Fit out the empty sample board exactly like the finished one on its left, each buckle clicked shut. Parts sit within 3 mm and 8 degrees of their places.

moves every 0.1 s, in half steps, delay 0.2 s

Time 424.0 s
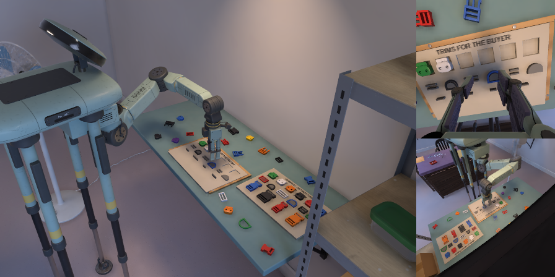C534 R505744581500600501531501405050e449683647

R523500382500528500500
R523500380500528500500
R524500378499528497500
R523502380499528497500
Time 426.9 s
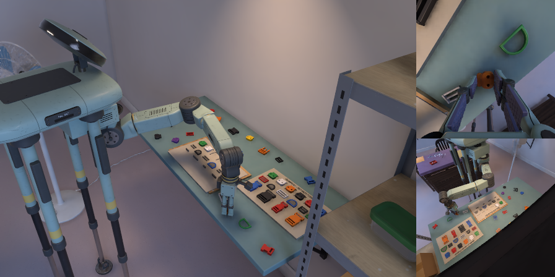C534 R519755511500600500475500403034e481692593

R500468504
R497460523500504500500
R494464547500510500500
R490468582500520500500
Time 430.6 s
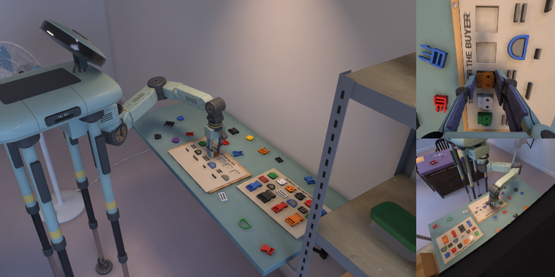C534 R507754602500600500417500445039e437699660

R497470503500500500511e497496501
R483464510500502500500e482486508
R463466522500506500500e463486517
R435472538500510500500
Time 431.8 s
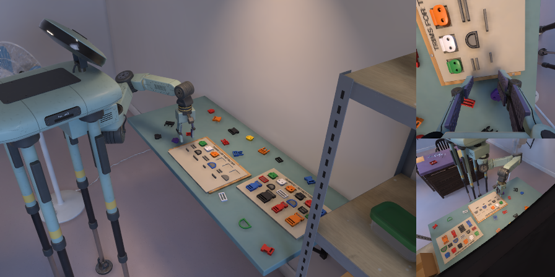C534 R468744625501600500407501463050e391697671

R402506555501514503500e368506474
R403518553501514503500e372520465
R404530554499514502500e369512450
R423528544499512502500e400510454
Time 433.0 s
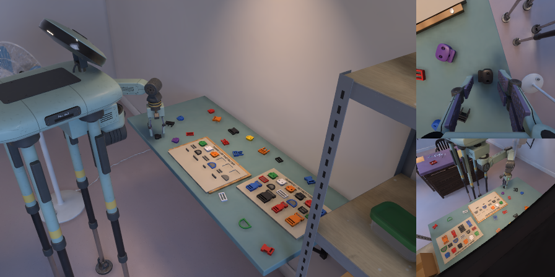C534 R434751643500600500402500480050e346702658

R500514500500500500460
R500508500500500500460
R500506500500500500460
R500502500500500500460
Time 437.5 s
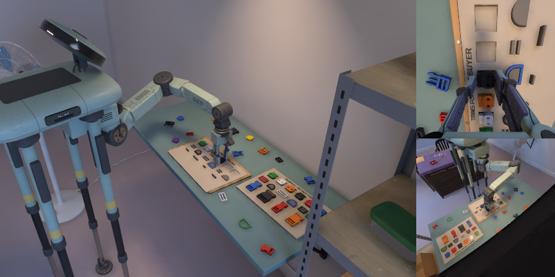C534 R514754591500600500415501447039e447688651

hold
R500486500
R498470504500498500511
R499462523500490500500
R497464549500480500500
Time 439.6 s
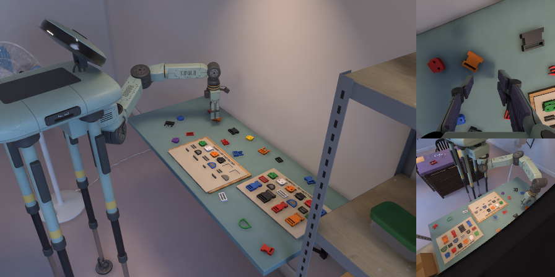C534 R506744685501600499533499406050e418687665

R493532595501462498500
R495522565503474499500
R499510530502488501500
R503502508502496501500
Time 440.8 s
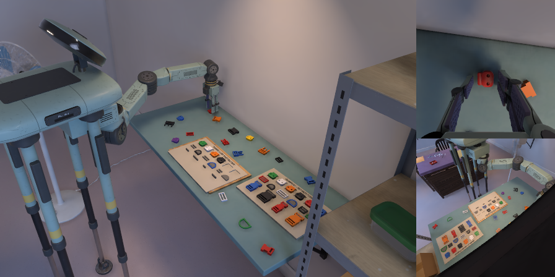C534 R504754710502600502564500423050e424695665

R500504500499500502460
R500502500500500500462
hold
hold
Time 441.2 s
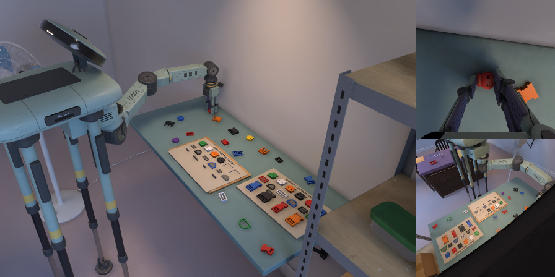C534 R504755711502600502564500423034e423695665

hold
hold
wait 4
R500486500
R500472496499502502500
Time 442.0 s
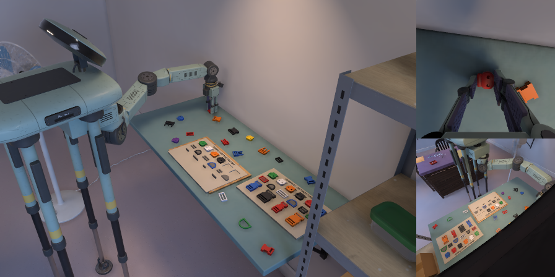C534 R504755711502600502564500423034e424695665

R503462477500508500500
R506462453500518500500
R512464418500530500500
R514472391499540502500
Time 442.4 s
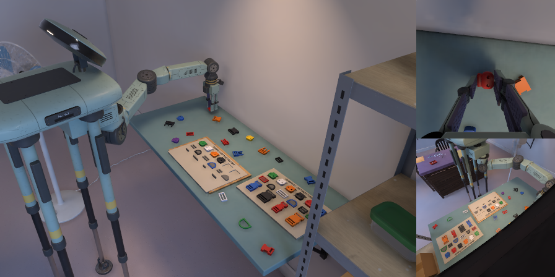C534 R504748706502600502559500419034e422691665

R515486379499546502500
R517496375497548501500
R519500376497546501500
R518500378498546499500
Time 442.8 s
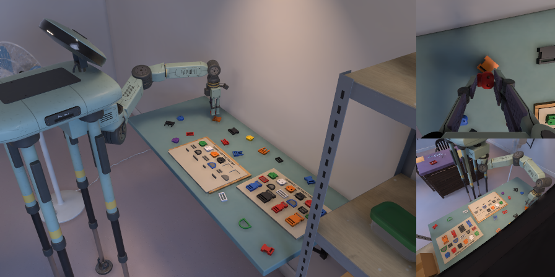C534 R508744681502600502530501405034e417686665

R516500377498546499500
R516500377497546501500
R518500373497546501500
R519500376497546501500
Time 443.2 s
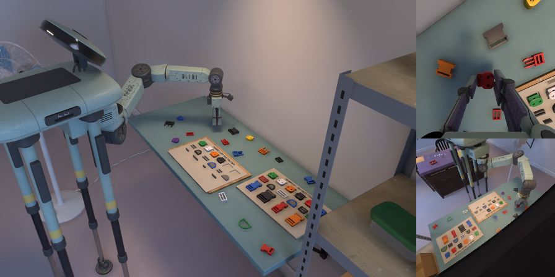C534 R511744655502600501496501400034e420684664

R518500378498546499500
R518500378498546499500
R516500377500546500500
R515500379500544500500
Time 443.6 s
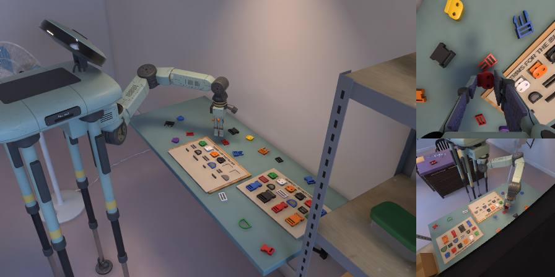C534 R515744628502600500462500407034e429683660

R516500377498546499500
R517502379497544501500
R518510378499544502500
R516520383500544500500
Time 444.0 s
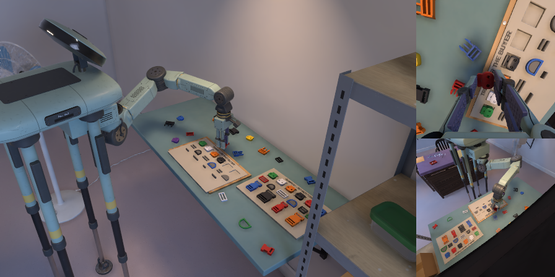C534 R518744601501600499433500425034e443684652

R511522409498534499500
R508518438498522499500
R504510469498512499500
hold
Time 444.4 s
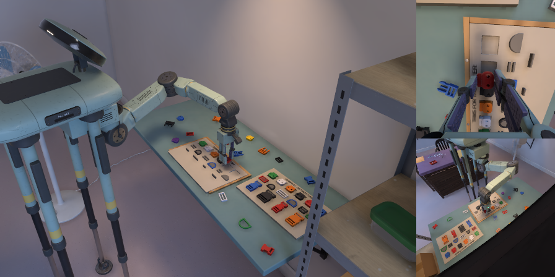C534 R521748581501600499417500445034e455686644

hold
hold
R503510499500498500500
R503520497
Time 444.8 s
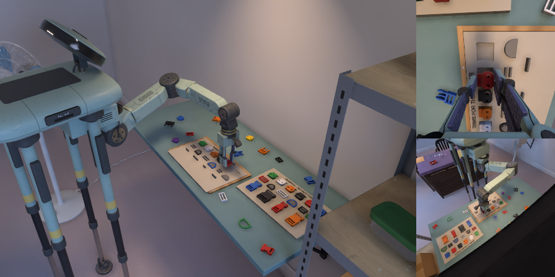C534 R521749580501600498416500446034e455687643

R503520499501498498500
R500512500
R500508500
R500508500
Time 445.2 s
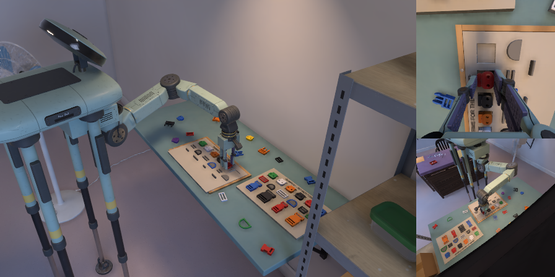C534 R522752579502600498416501445034e456688643

R500506500
hold
hold
R500502500500500500510
R500502500500500500505
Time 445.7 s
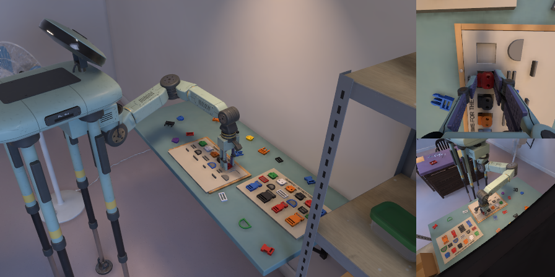C534 R522753579502600498416501445034e456689643

hold
hold
hold
hold
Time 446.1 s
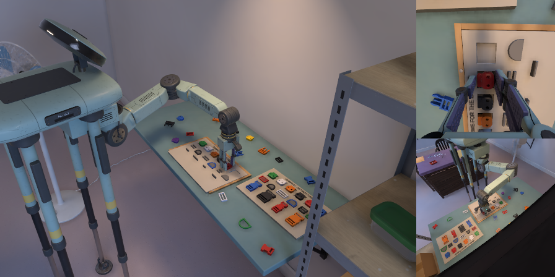C534 R522754579502600498416500445039e456689643

R500484500
R498468504500498500503
R489462517500492500500
R476466538500484500500
R460474566499474502500
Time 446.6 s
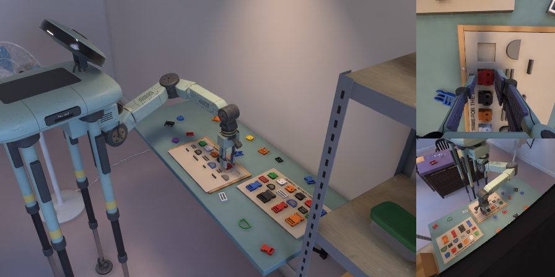C534 R521748581502600498418501443042e454686644

R445478586499464502500
R437488595499460502500
R436496597501458503500
R439500596501458503500
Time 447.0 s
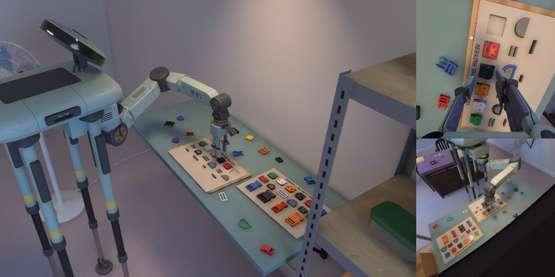C534 R510744598502600498434500425042e438682655

R440502594501460503500
R437502595501460503500
R436500597501458503500
R440502594499460502500
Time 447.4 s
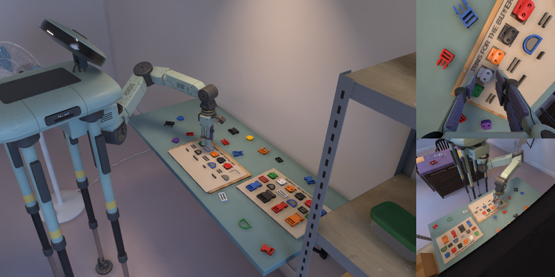C534 R496744619501600499460500408042e416680663

R440506594499460502500
R439518596501458503500
R441530590501460503500
R454528570501470503500
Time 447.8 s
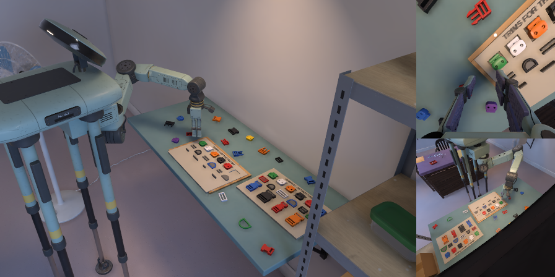C534 R483746640501600499490499400042e396680666

R466520551502478501500
R483508525
hold
R502500501500500500500
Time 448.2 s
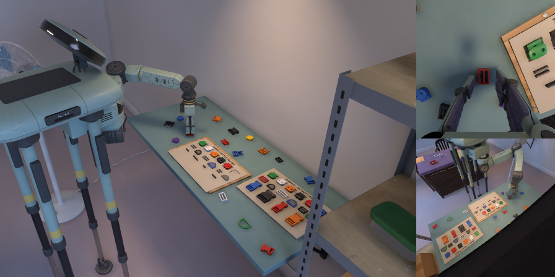C534 R475750651501600500507500400042e386682667

hold
R500504500
R500516500501500503500e505512504
R500528500
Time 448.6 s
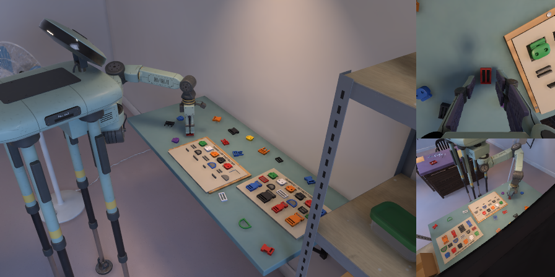C534 R475750651501600500507500400042e386682667

R502528501
R501518498500500500460
R500510500500500500460
R500506500500500500460
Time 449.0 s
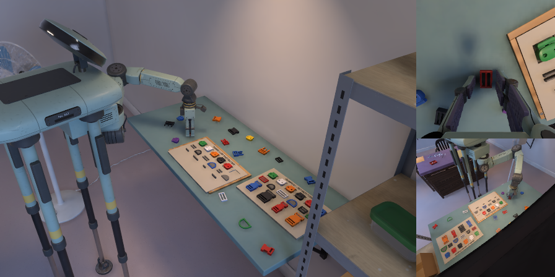C534 R476755651499600500507500400041e388685668

hold
hold
hold
R500486500
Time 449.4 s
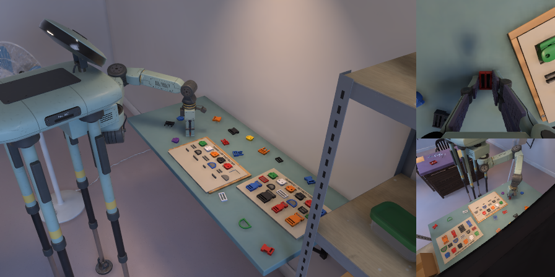C534 R476756651499600500507500400026e388685668

R501470498500502500500
R502466486500512500500
R504472469500528500500
R510466450500548500500
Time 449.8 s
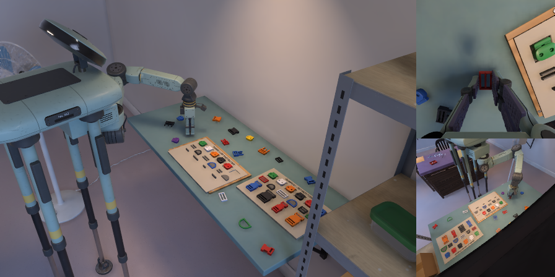C534 R476751649500600500504500400025e387683667

R512458434500566500500
R514478424500574500500
R514506424500574500500
R514522424499574502500
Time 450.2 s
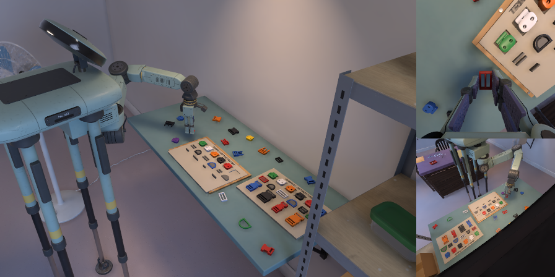C534 R478744636500600501460501408025e393682667

R513524427497570501500
R509520441498554499500
R506514459498538499500
R503506482500520500500
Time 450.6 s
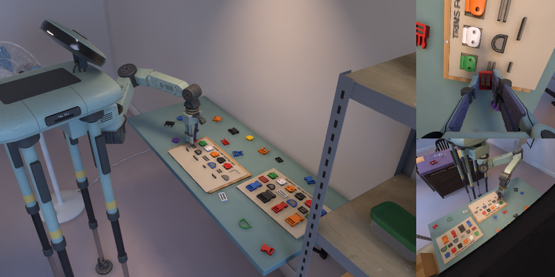C534 R481749621500600500421500439025e404687668

hold
R500500500
hold
hold
R501506498
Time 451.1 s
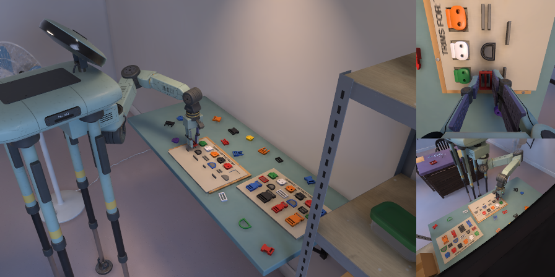C534 R481750619500600500416500446025e405688668

R501512498500502500500
R501514498
R500512500
R500510500
R500508500
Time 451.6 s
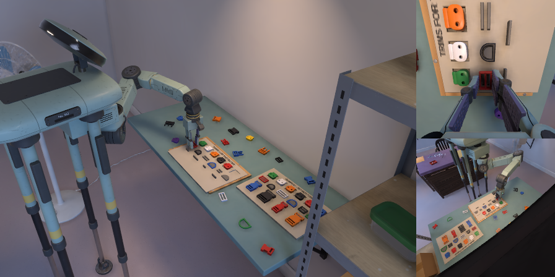C534 R481752618500600500415500447025e406689668

R500506500
hold
hold
R500502500500500500510
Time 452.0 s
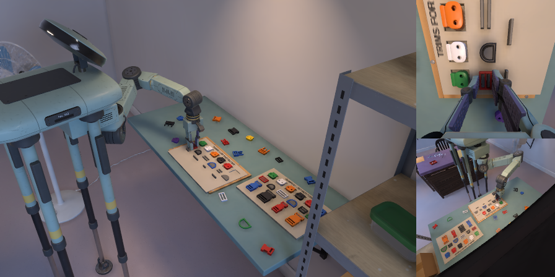C534 R481754619500600501415500447025e406689668

R500502500500500500506
hold
hold
hold
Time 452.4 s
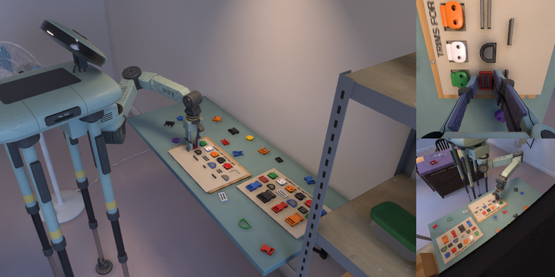C534 R481754619500600500415500447032e406689668

hold
R500484500
R502470496500500500510
R507462477500502500500
R517464453500504500500
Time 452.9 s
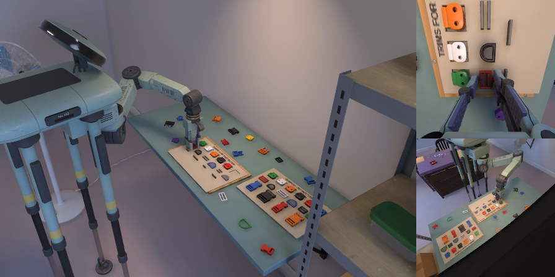C534 R481750618500600500415500447032e406688668

R530470422500506500500
R541482396500510500500
R544492382500512500500
R544498382500512500500
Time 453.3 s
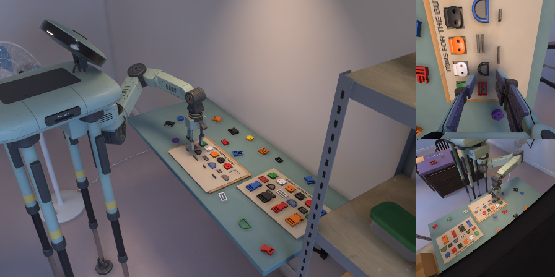C534 R487744602500600500413500451042e421683663

R544498384498512499500
R545500380498512499500e610516437
R545500380498512499500e611534431
R544502384498512499500e597522423
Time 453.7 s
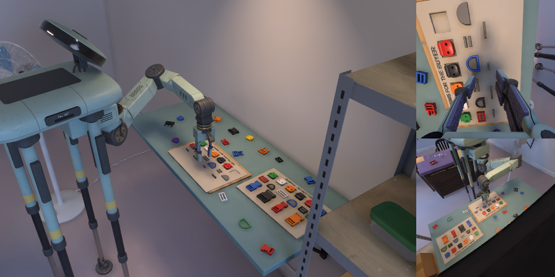C534 R497744577499600501409500459042e445682650

R544500382499512497500e586508412
R545502380499512497500
R544518382498510499500
R543530390498510499500
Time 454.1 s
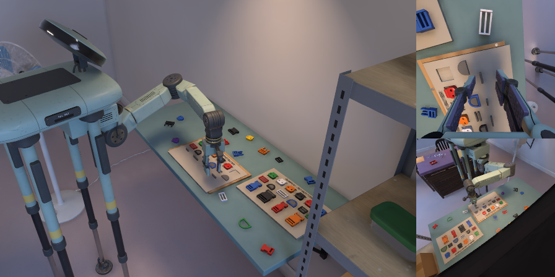C534 R506744551499600500406500467042e465685631

R535530410499510497500
R524522441499506497500
R514512471
hold
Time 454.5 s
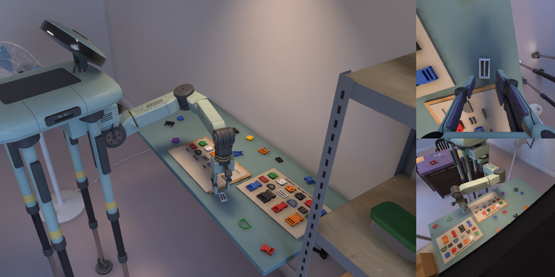C534 R514750532499600500404499473042e475688613

hold
hold
hold
hold
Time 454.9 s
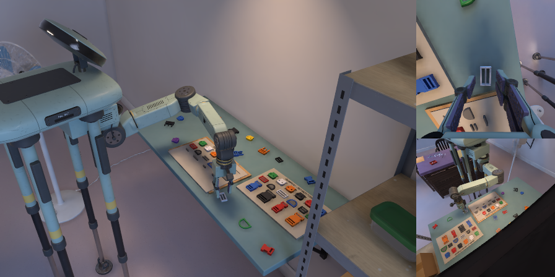C534 R514750530500600500404500473042e476689612

R500498500
hold
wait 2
R501514503502502501500
R501528503
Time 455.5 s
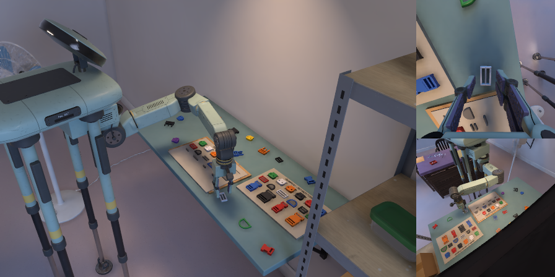C534 R514750530500600500404500473042e476689612

R500528500
R500520500500500500460
R500512500500500500460
R500506500500500500460
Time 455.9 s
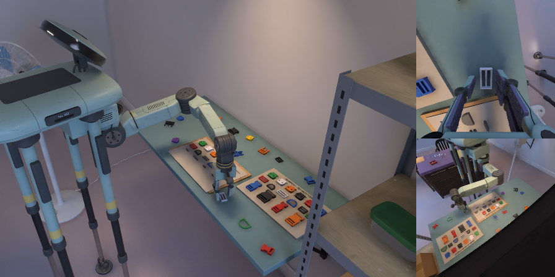C534 R515755531500600500403500474042e476691612

R498502499500500500462
hold
R500500500
hold
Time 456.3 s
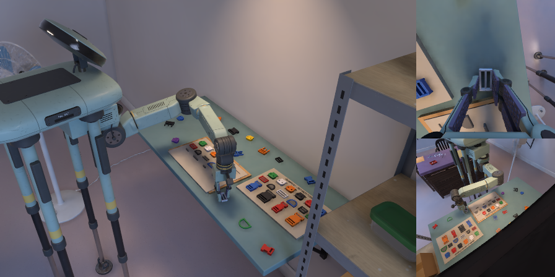C534 R514756531500600500403500474026e476691612

hold
hold
R500484500
R498468504
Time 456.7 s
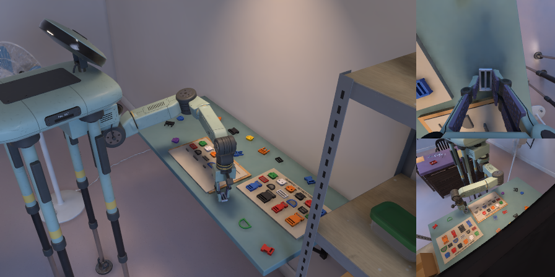C534 R514756531500600500403500474025e476691612

R493460523501498498500
R487464549500494500500
R478464580500488500500
R471466607499484502500
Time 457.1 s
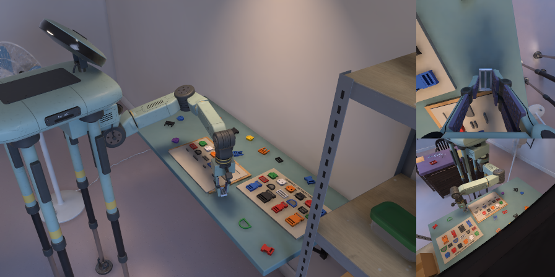C534 R513748536500600500404501472025e473687617

R467478623499484502500
R466492624501484503500
R466500620502482501500
R466504620502482501500
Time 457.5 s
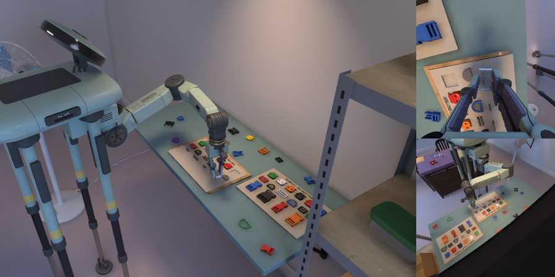C534 R506744560500600500408500461025e459684638

R466518624501484503500
R469530617501484503500
R475528591502486501500
R481520561500492500500
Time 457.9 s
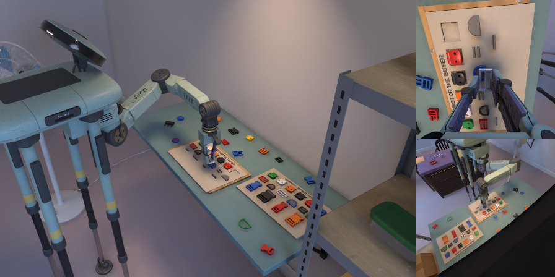C534 R499747586500600500414500450025e440686655

R491512533
hold
R500500500502500501500
hold
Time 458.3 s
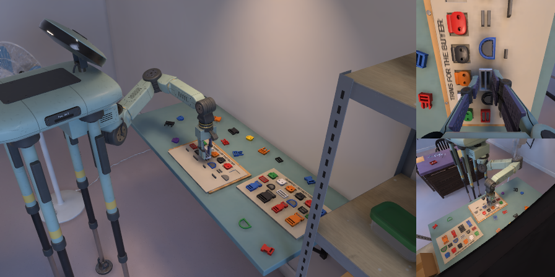C534 R496750595500600500416500446025e433688659

hold
R500506500500498500500
R501512498
R499514497
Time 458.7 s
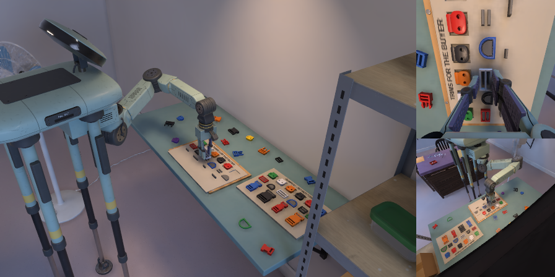C534 R496750595500600501416500446025e433688659

R498510499
R500510500
R502510501
hold
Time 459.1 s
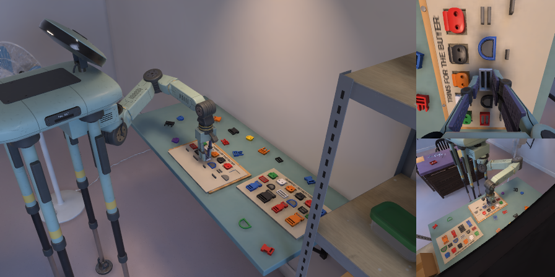C534 R496753595500600501416500446025e434689659

hold
hold
R500500500499500502510
R500500500499500502506
hold
